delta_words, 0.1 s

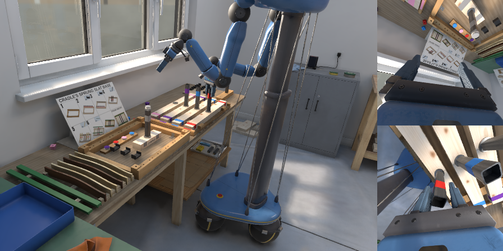R 193 619 1916, 0 100 0, -63 0 77, 44. L -132 389 1630, -58 82 3, -5 0 -100, 94. Base. Camera 790, 3 41 91, 100 -7 0

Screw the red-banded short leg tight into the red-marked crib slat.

R right 0 ccw 28 L right 0 B500500500
